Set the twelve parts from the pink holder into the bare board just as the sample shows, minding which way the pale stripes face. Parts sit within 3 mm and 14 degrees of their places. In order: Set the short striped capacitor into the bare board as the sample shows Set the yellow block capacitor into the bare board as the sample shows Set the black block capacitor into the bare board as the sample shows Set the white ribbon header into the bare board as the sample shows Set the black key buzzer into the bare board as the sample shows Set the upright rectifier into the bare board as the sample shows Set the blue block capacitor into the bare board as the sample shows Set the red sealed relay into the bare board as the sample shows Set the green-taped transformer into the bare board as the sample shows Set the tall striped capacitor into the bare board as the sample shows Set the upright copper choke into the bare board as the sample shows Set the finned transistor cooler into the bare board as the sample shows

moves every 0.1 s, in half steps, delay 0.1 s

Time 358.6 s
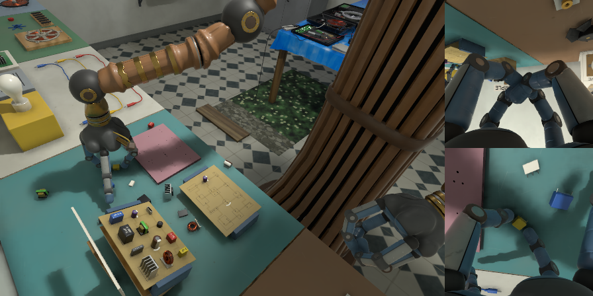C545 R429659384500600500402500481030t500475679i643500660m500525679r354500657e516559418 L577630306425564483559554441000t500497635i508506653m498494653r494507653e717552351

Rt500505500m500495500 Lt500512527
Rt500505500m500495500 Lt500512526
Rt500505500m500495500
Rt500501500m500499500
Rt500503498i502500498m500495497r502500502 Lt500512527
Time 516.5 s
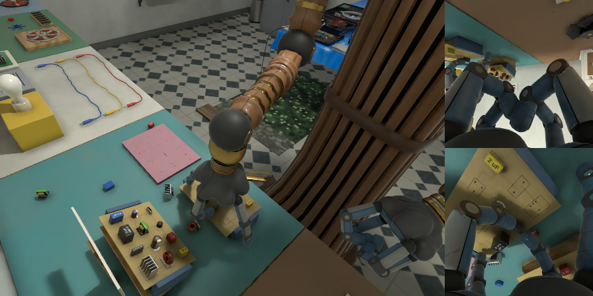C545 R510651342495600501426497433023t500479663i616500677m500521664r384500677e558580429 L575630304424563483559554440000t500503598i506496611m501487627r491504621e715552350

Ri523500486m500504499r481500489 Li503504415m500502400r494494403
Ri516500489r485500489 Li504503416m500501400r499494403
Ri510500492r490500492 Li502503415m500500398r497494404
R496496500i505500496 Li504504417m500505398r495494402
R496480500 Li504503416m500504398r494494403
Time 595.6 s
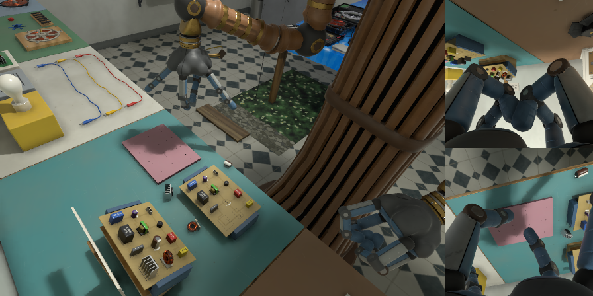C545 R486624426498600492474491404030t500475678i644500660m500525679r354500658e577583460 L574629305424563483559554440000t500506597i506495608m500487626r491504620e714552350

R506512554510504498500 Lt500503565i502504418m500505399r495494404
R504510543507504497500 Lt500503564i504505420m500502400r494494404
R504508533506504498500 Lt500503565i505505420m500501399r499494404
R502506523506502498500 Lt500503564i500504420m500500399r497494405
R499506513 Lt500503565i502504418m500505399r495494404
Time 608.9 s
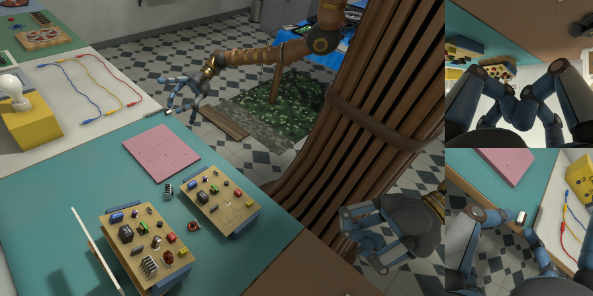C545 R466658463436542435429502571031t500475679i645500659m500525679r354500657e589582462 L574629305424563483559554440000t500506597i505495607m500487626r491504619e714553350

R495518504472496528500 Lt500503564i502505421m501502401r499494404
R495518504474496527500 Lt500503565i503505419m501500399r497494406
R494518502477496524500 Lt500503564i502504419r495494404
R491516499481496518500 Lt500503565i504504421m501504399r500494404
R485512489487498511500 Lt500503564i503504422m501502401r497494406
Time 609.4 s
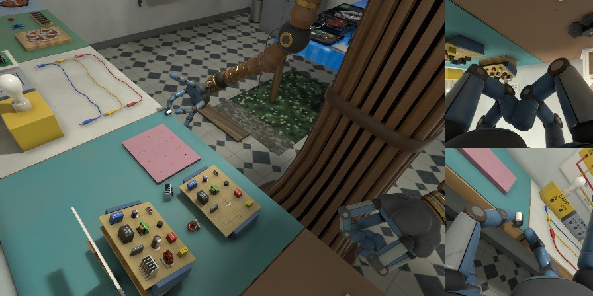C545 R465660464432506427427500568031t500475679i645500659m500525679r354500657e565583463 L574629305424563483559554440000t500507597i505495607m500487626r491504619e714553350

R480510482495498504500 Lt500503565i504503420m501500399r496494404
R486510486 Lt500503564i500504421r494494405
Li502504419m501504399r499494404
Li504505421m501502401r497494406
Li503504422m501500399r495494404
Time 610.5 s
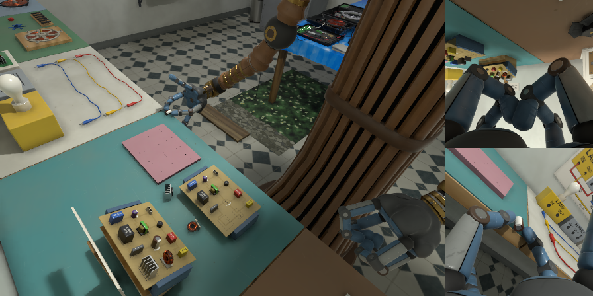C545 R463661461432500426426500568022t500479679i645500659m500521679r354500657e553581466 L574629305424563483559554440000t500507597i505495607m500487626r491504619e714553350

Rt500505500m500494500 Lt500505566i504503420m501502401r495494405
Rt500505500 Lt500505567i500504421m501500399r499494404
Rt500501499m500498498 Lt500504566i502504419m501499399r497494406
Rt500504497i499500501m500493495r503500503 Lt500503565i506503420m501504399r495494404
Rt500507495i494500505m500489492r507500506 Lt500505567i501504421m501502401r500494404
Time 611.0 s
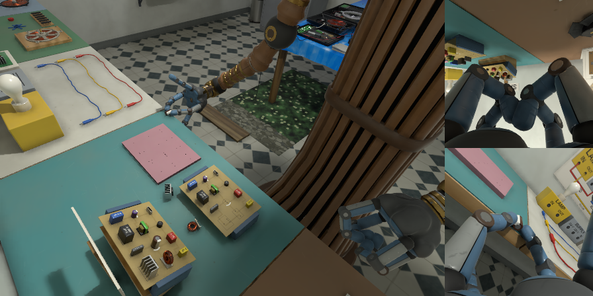C545 R463661461432500426426500568014t500483679i645500659m500517679r354500657e553581466 L574629305424563483559554440000t500507597i505495607m500488626r491504619e714553350

Ri490500508m500490494r508500506 Lt500503565i504503422m501500399r497494406
Rm500490495r508500506 Lt500505566i505503420m501499399r495494404
Ri492500506r508500506 Lt500504566i501504421m501504400r494494405
Rt500507496i492500505r508500505 Lt500503565i504503422m501502401r498494406
Ri492500505r508500505 Lt500504566i505503420m501500399r497494406
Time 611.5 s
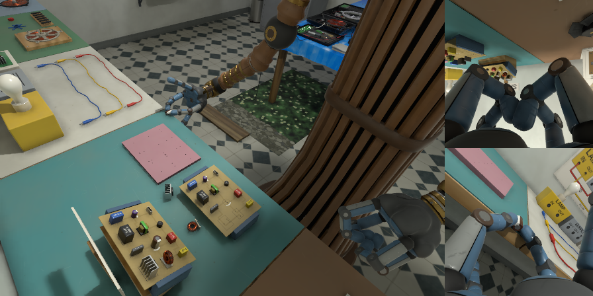C545 R463661461432500426426500568012t500484678i634500668m500516678r366500667e553581466 L574629305424563483559554440000t500507597i505495607m500488626r491504619e714553350

Ri492500505m500489494r508500505 Lt500503564i501504421m501499400r495494405
Ri492500505r508500505 Lt500505568i502504419m501504400r499494404
Ri493500504r508500505 Lt500503564i505504421m501502401r497494406
R496508501i496500502r509500504 Lt500505567i504504421m501500399r495494404
Lt500503565i505504420m501499400r500494404
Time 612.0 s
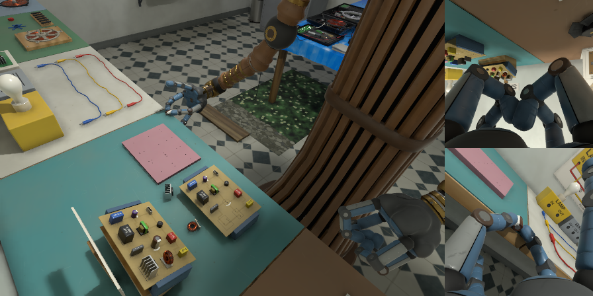C545 R463661461432500426426500568012t500484678i621500675m500516678r378500674e553581466 L574629305424563483559554440000t500507597i505495607m500488626r491504619e714553350

Ri498500501r505500502 Lt500504566i505505421m501504400r497494406
Lt500503565i504504421m501502401r495494404
Lt500504566i505503420m501500399r500494404
R498506501 Lt500505568i502504420m501499400r497494406
R498500501 Lt500504566i504503421m501504400r495494404
R498494501 Lt500506569i506503420m501502401r500494404
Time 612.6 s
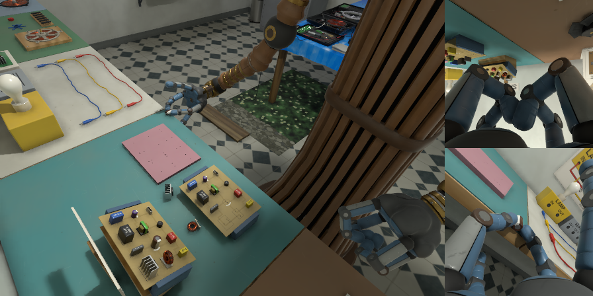C545 R462661461432500426426500568012t500484678i619500676m500515678r385500677e553581466 L574629305424563483559554440000t500507597i505495607m500488626r491504619e714553350

R499490498502506499500 Lt500504567i502504420m501500399r497494406
R500484496505512496500 Li503503422m501499400r496494404
R502478495509512490500 Lt500503564i505503420m501504400r495494405
R502476489515508483500 Lt500505567i501504421m501502401r498494406
R500476485518506480500 Lt500503565i502504419m501500399r497494407
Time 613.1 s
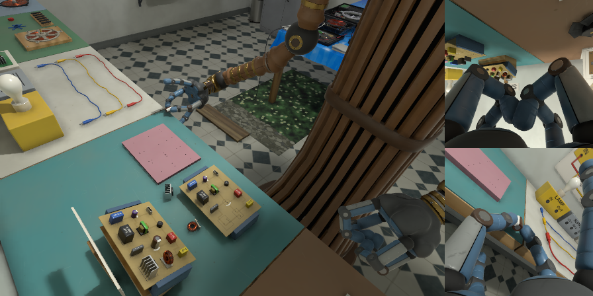C545 R463656461428510431431500572012t500484678i619500676m500515678r385500677e571583462 L574629305424563483559554440000t500507597i505495607m500488626r491504619e714553350

R499476481523504476500 Lt500504566i505504421m501499400r495494405
R499476477529504469500e615480519 Lt500505568i504504421m501504400r499494405
R501474474531502469500 Lt500504566i505503420m501502401r497494407
R501474474531500469500 Lt500505569i502504420m501500399r495494405
R500478472531498471500 Lt500505568i504503422m501499400r500494405
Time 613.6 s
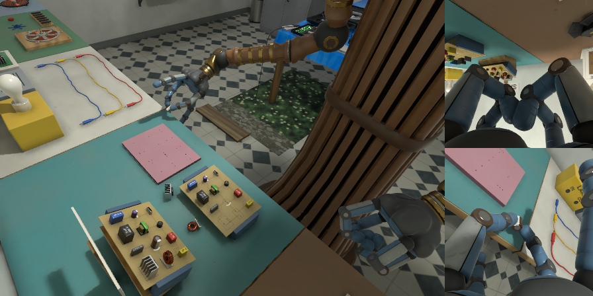C545 R464649455435546439432500573012t500484678i619500676m500515678r385500677e596581465 L574629305424563483559554440000t500507597i505495607m500487625r491504619e714553350

R498480467533496470500 Lt500503565i506503420m501504400r497494406
R496482463536494471500 Li502504421m501502401r495494405
R496484457537492473500i499500500m499490495 Lt500504567i503503422m501500399r500494404
R498488451537488473500 Li505503420m501499400r497494406
R497490449538486472500 Lt500505569i501504421m501504400r495494405
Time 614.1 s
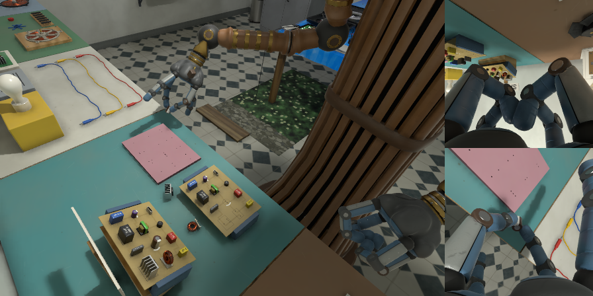C545 R465644445454578458427494569012t500484678i618500676m499515678r385500677e597580467 L574629305424563483559554440000t500507597i505495607m500488625r491504619e714553350

R497492443538482472500i498500501 Lt500505568i502504419m501502401r500494404
R499496438538478470500 Lt500503565i505505421m501500399r497494406
R501496431537476468500 Li504504422m501499400r495494405
R506494422537474468500 Lt500504567i505503420m501504400r500494404
R518494409533472468500 Lt500504566i502504420m501502401r497494406
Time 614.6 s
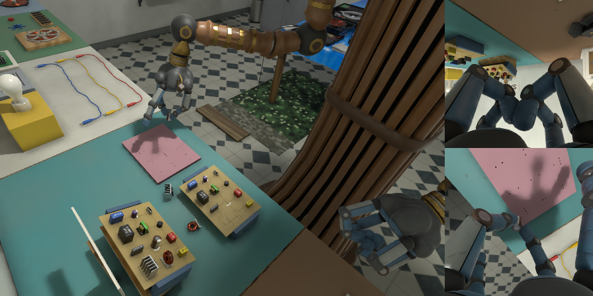C545 R466641429482597484414492551012t500484678i616500677m499515678r385500677e578583461 L574629305424563483559554440000t500507597i505495607m500487625r491504619e714553350

R531492398528472472500 Lt500505569i504503422m501500399r496494405
R547492394518476480500 Lt500505568i506503420m501499400r495494405
R561494397509482490500 Lt500503565i502504421m501504400r498494406
R568498398502484495500 Li504503422m501502401r497494407
R568500400500484496500 Lt500504567i505503420m501500399r495494405
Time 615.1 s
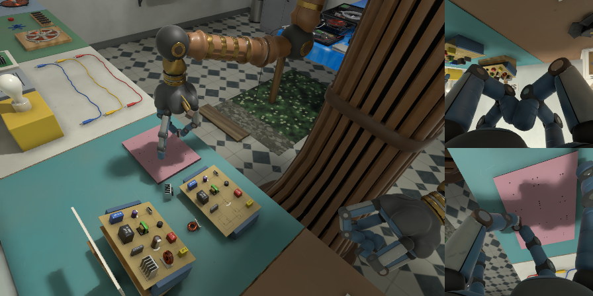C545 R480638402499600501405499530012t500484678i616500677m499515678r385500677e564583451 L574629305424563483559554440000t500508597i505495607m500487625r491504619e715552350

R566502399501486497500m501490495 Lt500504566i501504421m501499400r499494405
R565506397499486498500 Lt500505569i502504419m501504400r497494407
R566508399499486498500 Lt500505568i506503420m501502401r495494405
R564510400499486498500 Lt500503565i503504422m501500399r500494405
R565514402499486498500 Li505504420m501499400r497494406
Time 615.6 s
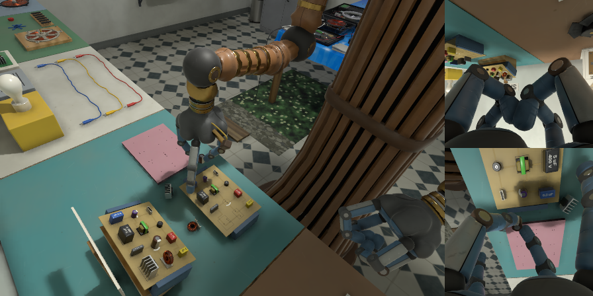C545 R499638374499600503402499517012t500484678i616500677m499515678r385500677e564583447 L574629305424563483559554440000t500508597i505495607m500487625r491504619e714552350

R564518406499486498500 Lt500504567i505504421m501504400r495494405
R555520416499488498500 Lt500504566i504504422m501502401r500494405
R544524431499490498500 Lt500505569i503503422m501500400r497494407
R527532455497492499500 Lt500505568i506503420m501499400r495494405
R510534477 Lt500503565i502504421m501504400r500494405
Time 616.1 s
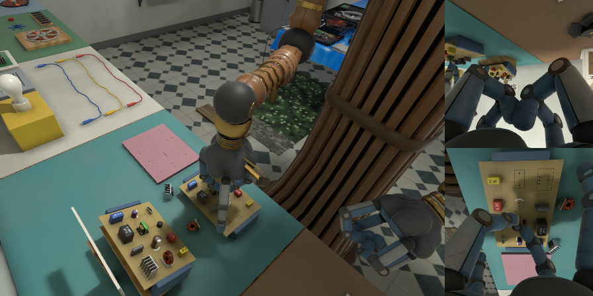C545 R515642352499600504400499506012t500484678i616500677m499515678r385500677e560581438 L574629305424563483559554440001t500508597i505495607m500487625r491504619e715552350

R502524493 Li504503422m501502401r497494406
Lt500504567i505503420m501500400r495494405
Lt500504566i503504421m501499400r500494405
Lt500505569i502504419m501504400r497494406
Lt500505568i505504421m501502401r496494405
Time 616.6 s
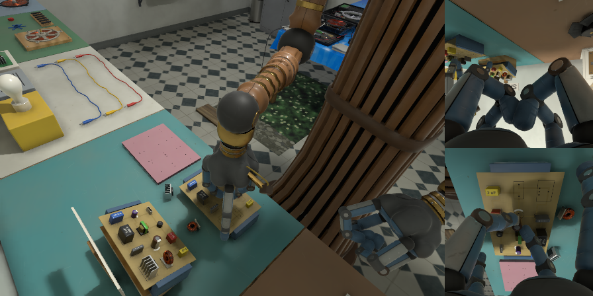C545 R516646350500600503400500505012t500484678i616500677m499515678r385500677e560581437 L574629305424563483559554440001t500508597i505495607m500487625r491504619e715552350

Lt500503565i504504422m501500400r495494405
R495504498 Li505503420m501499400r498494406
Lt500504567i502504421m501504400r497494407
R497504497 Lt500504566i504503422m501502401r495494405
Lt500505569i502503419m501500400r499494405
Lt500505568i503504420m501499400r497494407
Lt500503565i503503422m501504400r495494405
R497504499500508500500 Li505503420m501502401r500494405
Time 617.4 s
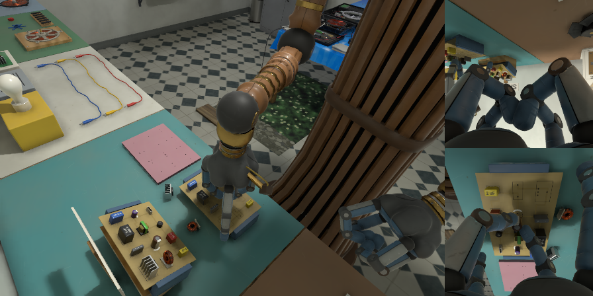C545 R516645350500600503400500505012t500484678i616500677m499515678r385500677e560581437 L574629305424563483559554440001t500508597i505495607m500487625r491504619e715552350

R497506499500522500500 Lt500504567i501504421m501500400r497494407
R499508498499528503500 Lt500504566i502504419m501499400r495494405
R499508496499524503500 Lt500505569i506503421m501504400r500494405
R499508496499516503500 Lt500505568i503504422m501502401r497494407
Lt500503565i505503420m501500400r495494405
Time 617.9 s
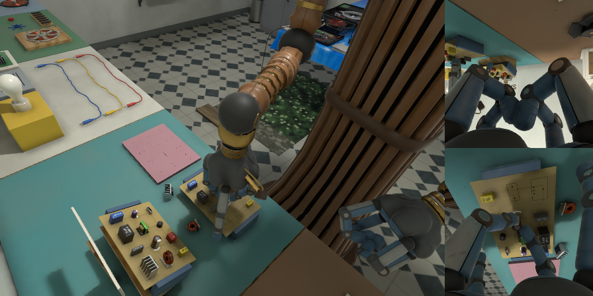C545 R516646349499600502403498523012t500484678i616500677m499515678r385500677e561581437 L574629305424563483559554440001t500508597i505495607m500487625r491504619e715552350

Li502504420m501499400r500494405
Lt500504567i504503422m501504400r497494406
Lt500504566i502503419m501502401r495494405
Lt500505569i503504420m501500400r500494405
R498506501502502499500 Lt500505568i503503422m501499400r498494406
R498508501 Lt500503565i505503420m501504400r496494405
R497508499t500507497m501489494 Li501504421m501502401r495494405
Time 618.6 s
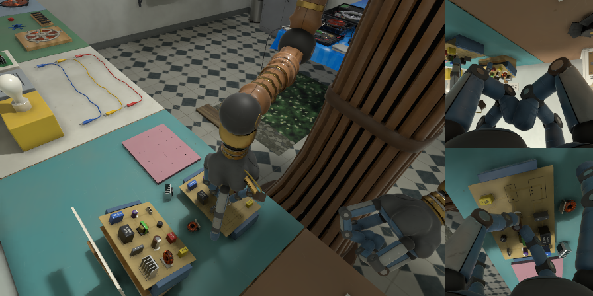C545 R516646349498600503404498527012t500484678i616500677m499515678r385500677e561581437 L574629305424563483559554440001t500508597i505495607m500487625r491504619e715552350

R497510499 Lt500504567i502504419m501500400r498494406
R497512499 Lt500504566i506503420m501499400r497494407
R497510499 Lt500505569i503504422m501504400r495494405
Lt500505568i505503420m501502401r499494405
Lt500503565i502504421m501500400r497494407
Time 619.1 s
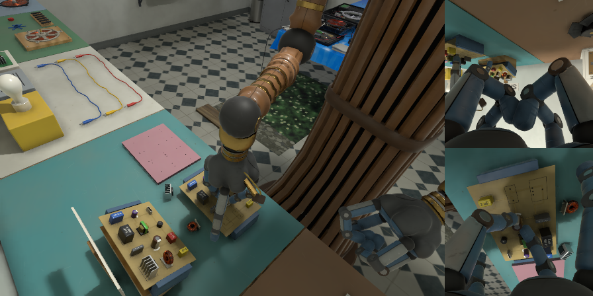C545 R517648349498600503404498527012t500484678i616500677m500515678r385500677e561581437 L574629305424563483559554440001t500508597i505495607m500487625r491504618e715552350

R496506500 Li504503422m501499400r495494405
Lt500504567i502503419m501504400r500494405
Lt500504566i503504421m501502401r497494407
Rt500505497m500492496 Lt500505569i503503422m501500400r495494405
Rt500502499m500497499 Lt500505568i505503420m501499400r500494405
Rt500499500m500501500 Lt500503565i501504421m501504400r497494407
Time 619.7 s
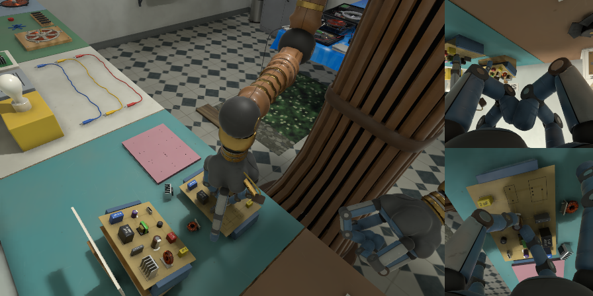C545 R516648349498600503404498527012t500484678i616500677m500515678r385500677e561581437 L574629305424563483559554440001t500508597i505495607m500487625r491504618e715552350

Rt500499500m500501500 Li504503422m501502401r495494405
Rt500498500m500502500 Lt500504567i505505421m501500400r500494405
Rt500498500m500502500 Lt500504566i504504422m501499400r497494407
Rt500496500m500503500 Lt500505569i505503420m501504400r495494405
Rt500497500i512500493m500503500r487500494 Lt500505568i502504421m501502401r500494405
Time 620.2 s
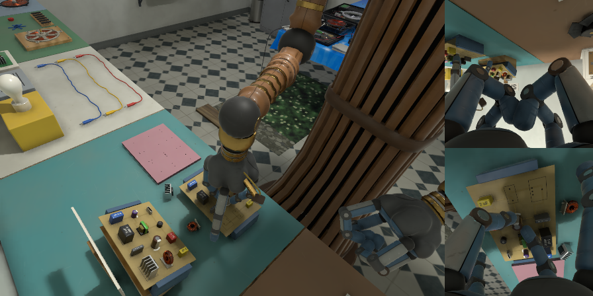C545 R516648349498600503404498527017t500481679i616500677m500518679r385500677e561581437 L574629305424563483559554440001t500508597i505495607m500487625r491504618e715552350

Ri517500490m500503500r479500489 Lt500503565i500504421m501500400r497494407
Ri519500488r480500488 Li505503420m501499400r496494405
R497502499i518500488r485500489 Lt500504567i502504421m501504400r495494405
R497488499i513500490m500501500r489500491 Lt500504566i504503422m501502401r498494406
R497472499i508500494r492500494 Lt500505569i505503420m501500400r497494407
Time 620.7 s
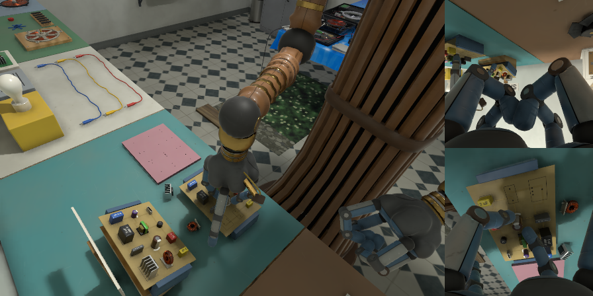C545 R516648349498600503404498527024t500478679i637500664m500521679r363500665e561581437 L574629305424563483559554440001t500508597i505495607m500487625r491504618e715552350

R497470499r495500496 Lt500505568i503504421m501499400r495494405
R497478499i505500496 Lt500503565i502504419m501504400r499494405
R496490500 Li505505421m501502401r497494407
R496500500i502500498 Lt500504567i503504422m501500400r495494405
Lt500504566i505503420m501499400r500494405
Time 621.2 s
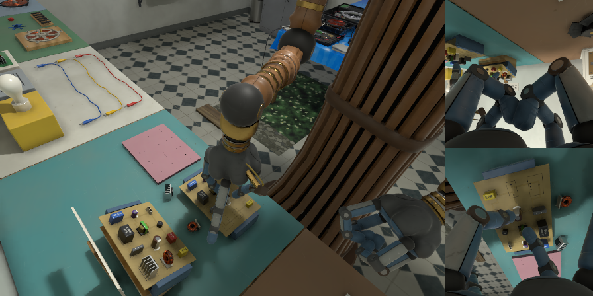C545 R516641349498600503404498527024t500478679i646500658m500522679r354500658e560581437 L574629305424563483559554440001t500508597i505495607m500487625r491504618e715552350

Lt500505569i502504421m501504400r497494407
R494502500502498499500 Lt500505568i504503422m501502401r495494405
R479488506507488502500 Lt500503565i502503419m501500400r500494405
R458476514517478504500 Li503504421m501499400r497494407
R434478524527466504500 Lt500504567i503503422m501504400r495494405
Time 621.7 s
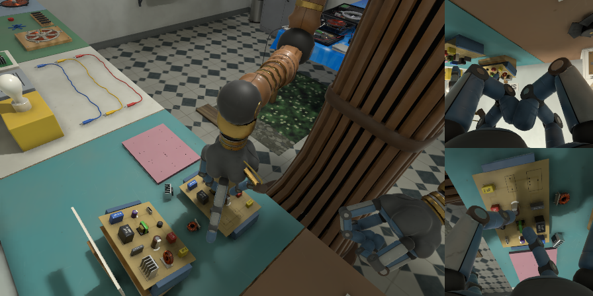C545 R513638351497600506402496520024t500478679i646500657m500522679r354500658e559581436 L574629305424563483559554440001t500508597i505495607m500487625r491504619e715552350

R414486532534456504500 Lt500504566i505503420m501502401r500494405
R404496535539452502500 Lt500505569i501504421m501500400r497494407
R407502536541452501500 Lt500503566i504503422m501499400r495494405
R418506532539458500500 Lt500504566i505505421m501504400r500494405
R430512525533466498500 Lt500505569i504504422m501502401r498494407
